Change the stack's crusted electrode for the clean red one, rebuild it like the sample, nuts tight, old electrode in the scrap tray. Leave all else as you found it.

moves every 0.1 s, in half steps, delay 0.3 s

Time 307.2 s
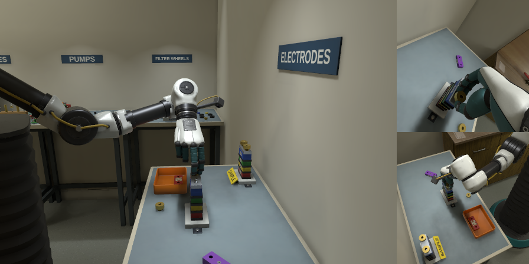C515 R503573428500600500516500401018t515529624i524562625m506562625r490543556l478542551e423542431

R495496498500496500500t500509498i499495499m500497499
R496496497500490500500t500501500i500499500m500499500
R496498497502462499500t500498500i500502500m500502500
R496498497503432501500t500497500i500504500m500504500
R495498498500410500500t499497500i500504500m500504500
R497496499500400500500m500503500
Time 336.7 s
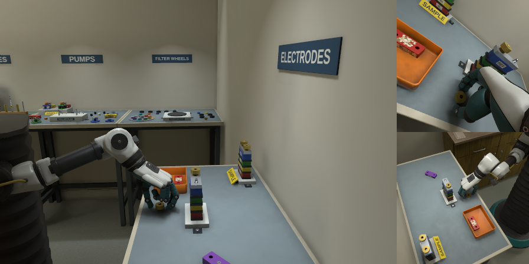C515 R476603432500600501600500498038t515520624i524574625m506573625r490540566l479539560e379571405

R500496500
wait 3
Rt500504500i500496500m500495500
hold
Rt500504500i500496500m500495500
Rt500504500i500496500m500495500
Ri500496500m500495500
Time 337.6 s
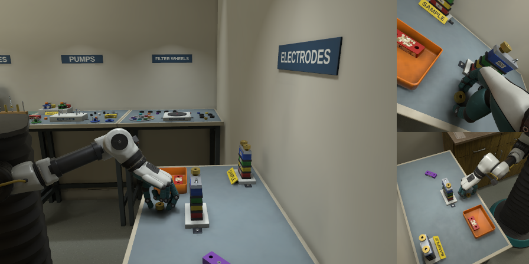C515 R476603432500600501600500498034t515522624i523572625m506570625r490540566l479539560e379571405

Rt500504500i500496500m500495500
Rt500504500i500496500m500495500
Rt500504500i500496500m500495500
Rt500499500i500495500m500500499
Rt500501500i500499500m500498499
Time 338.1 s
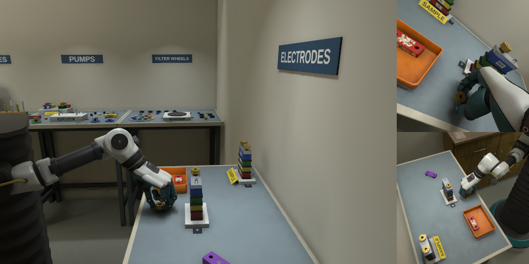C515 R476603432500600501600500498022t515527624i523565625m506563625r490540566l479539560e379571405

Rt500508498i500498499m500496498r500500499l500500499
Rt501514497i499497499m500494499r500500497l500500497
R498490501i499496499m500494498l501500497
R498478501i499495499r500500497
R499456503i499494498m499493497r500500497l501501497
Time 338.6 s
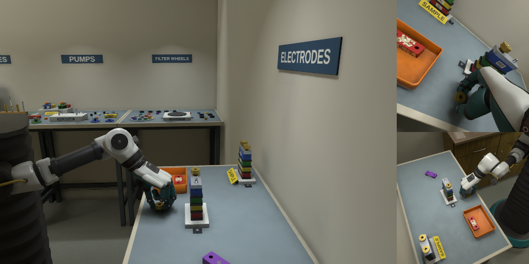C515 R476603432500600501600500498020t515527624i524563625m506561625r490540565l479539559e379571405

R499428503
R503406501499496498500t500512497r500500497l500500498
R507396496500488500500t500514496i499494498m500493497r500501497l500500498
R516404492498474501500t501515496i499493498m500492497l500500498
R526418484498456501500t501516495r500501498l500501498
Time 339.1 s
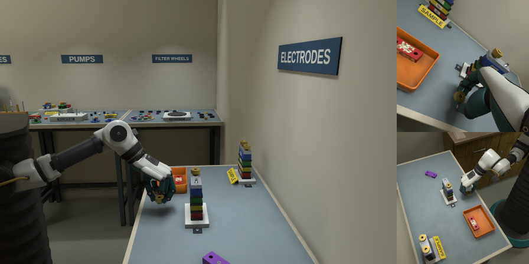C515 R476592432500600501600500498018t516528624i523563625m506561625r490540561l479540555e382570405

R536440479500442500500r500501498
R541458474500432500500l500501499
R543466473500426500500
R545470474501424502500r500501499l500501499
R545470474501424502500
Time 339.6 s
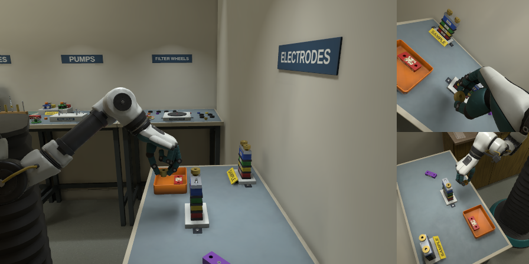C515 R483573428500600500595500532018t516529624i524563625m506561626r490541557l478541552e400562386

R547470473502424499500
R547470473502426499500
R545470474502428499500
R538480478502436499500
R529496483502448499500
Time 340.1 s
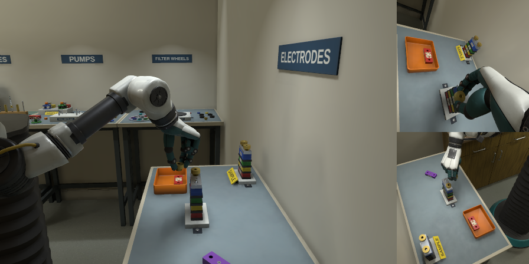C515 R495566421500600499554501584018t516529624i524563625m506561626r490542556l478542551e417544371

R515514490500466500500
R506526495500482500500
R499524498499494498500t500513497i499494498r499501499
R498510501499498498500t500510497i499495498m500494497
hold
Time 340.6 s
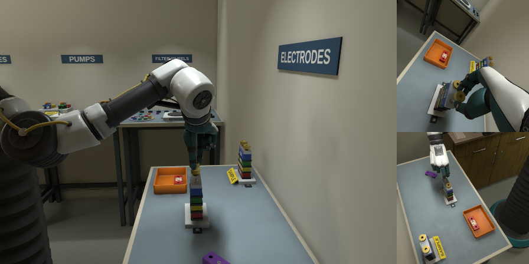C515 R503566416499600500511500599018t516529624i524563625m506561626r490542556l478542551e428537380

hold
Rm500494498
R497498499
R497504499
R498512501
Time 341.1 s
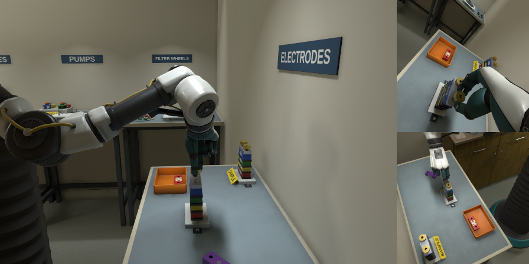C515 R503568416500600500509500600018t516528624i523563625m506561625r490543556l478542551e428537381

R496514502
R496512502500502500500
R496506500500516500500
R495502498500534500500
R494498497500562500500t500512497
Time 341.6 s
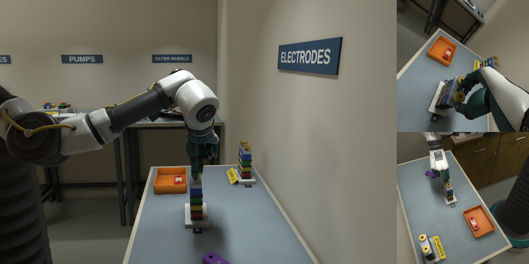C515 R504571416500600500510500600018t516528624i523563625m506561626r490543556l478542551e427538381

R494496497500586500500t501514497i499494499m499492497
R495496498500600500500t502515496i499493498m499490496
R496496500500604500500i499492498
R496498502500606500500
R496498502499610498500
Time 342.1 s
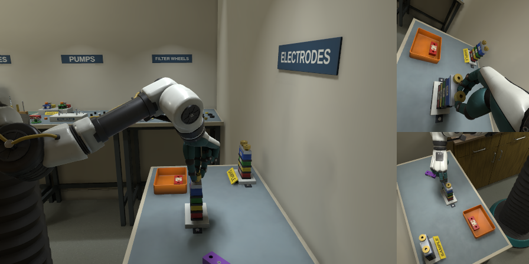C515 R503572416500600500555500583018t514530624i523564625m506562626r490543556l478542551e417545373

R496496502499610498500
R496496500500612500500
R496498500498614501500
R496498502498614501500
R496498502498612501500
